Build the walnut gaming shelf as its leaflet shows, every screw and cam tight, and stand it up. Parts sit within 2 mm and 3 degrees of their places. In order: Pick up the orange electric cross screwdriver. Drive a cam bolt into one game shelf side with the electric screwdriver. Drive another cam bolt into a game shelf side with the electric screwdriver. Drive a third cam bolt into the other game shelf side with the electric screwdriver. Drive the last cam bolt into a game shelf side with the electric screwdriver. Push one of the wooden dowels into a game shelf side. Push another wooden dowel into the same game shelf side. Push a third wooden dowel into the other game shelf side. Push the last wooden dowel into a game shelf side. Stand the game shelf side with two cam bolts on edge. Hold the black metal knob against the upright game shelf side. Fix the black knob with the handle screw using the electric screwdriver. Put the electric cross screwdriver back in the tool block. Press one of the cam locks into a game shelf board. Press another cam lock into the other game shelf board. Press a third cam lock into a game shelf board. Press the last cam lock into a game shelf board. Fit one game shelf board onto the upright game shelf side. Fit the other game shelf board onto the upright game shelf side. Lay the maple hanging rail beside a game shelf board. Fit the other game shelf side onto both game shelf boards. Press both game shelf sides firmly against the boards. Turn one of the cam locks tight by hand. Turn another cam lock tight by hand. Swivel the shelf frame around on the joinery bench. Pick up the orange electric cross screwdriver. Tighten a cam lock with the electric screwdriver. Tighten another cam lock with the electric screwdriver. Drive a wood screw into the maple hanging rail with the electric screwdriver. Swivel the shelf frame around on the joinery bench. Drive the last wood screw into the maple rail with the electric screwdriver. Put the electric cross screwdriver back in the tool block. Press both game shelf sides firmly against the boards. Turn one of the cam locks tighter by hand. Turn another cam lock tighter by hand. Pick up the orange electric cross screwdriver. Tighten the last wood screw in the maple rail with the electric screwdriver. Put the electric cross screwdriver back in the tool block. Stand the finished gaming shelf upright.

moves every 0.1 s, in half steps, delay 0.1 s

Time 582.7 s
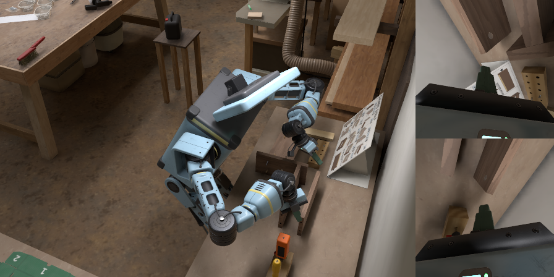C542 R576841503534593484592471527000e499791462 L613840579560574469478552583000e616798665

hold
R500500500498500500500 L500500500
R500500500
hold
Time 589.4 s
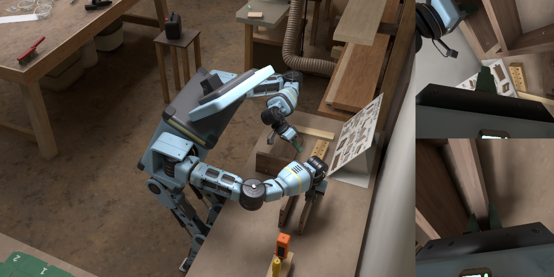C542 R596860540499600500591501458018e529800505 L589823582561574471476551582000e590788667

R500500500500500498500
hold
hold
R502486500 L493504504507508506540
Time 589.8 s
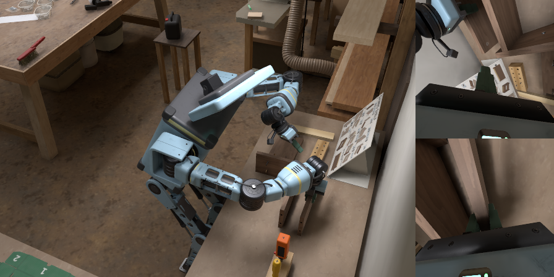C542 R596860540500600500591500458018e528800504 L589823582561574471476551582000e590788667

R502470499 L481510510514520512540
R505446497499490496500 L469514515522532518540
R507424498500478492500 L459520523529542526540
R514404495500458484500e493448480 L456522526532546529500
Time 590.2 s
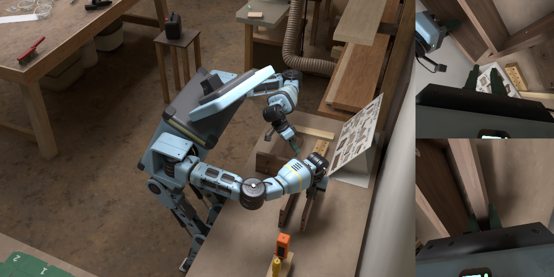C542 R597849540503600500594497465018e528796503 L583826585544586472490535593040e589787671

R514398493499440477500e485446469 L456522528532548529500
R505404497496434476500e480454466 L454520526532548529500
R491416502495432480500e479462468 L456520526534546529500
R480430507492432482500e477470468 L458518527533544527500
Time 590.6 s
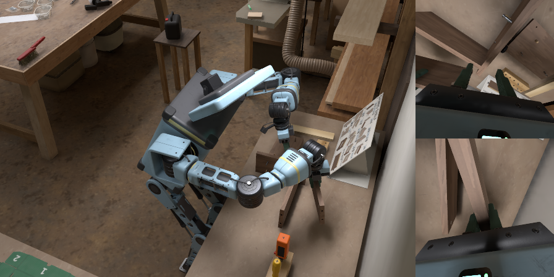C542 R598829539518598503597481514018e524785496 L574831591516598485520512597052e589787673

R468442513492430484500e477478468 L462516528529540524500
R456456520490430489500e478482472 L472512520520530517500
R447466524490430491500e480488474 L484508513512518511500
R441476529489430493500e481492477 L492502506505508505500
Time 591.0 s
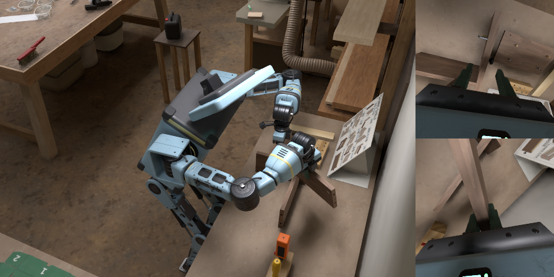C542 R591820543524597508578476558018e520782491 L568833595501600498541501591052e589787670

R436490527487430495500e481498477
R431494528486430497500e484498482 L500500500
R427500527486430499500e485498484
R426508525485430501500e489504487
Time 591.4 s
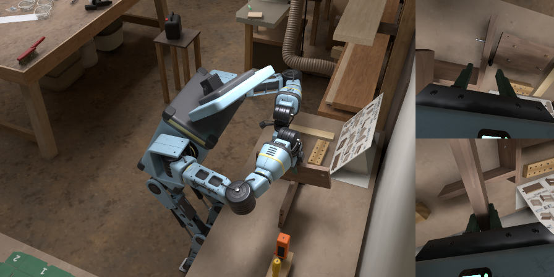C542 R574818550522597512529482594018e515781485 L567833596500600499542501591052e589788670

R426516523487430503500e492510490
R427522521487430503500e492510490
R430528518485432502500e494508492
R431536514485430502500e497510497
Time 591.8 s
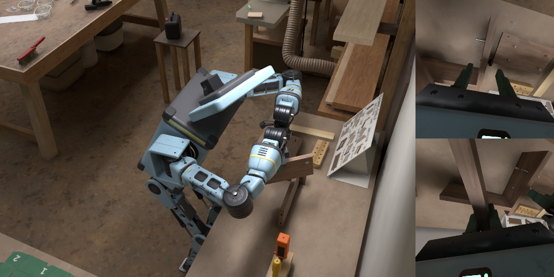C542 R560822554515598511483491598018e514783483 L567833596500600499542501591052e589788670

R434546510484430504500
R436562507486430507500
R441574506486432507500
R447590505486436507500
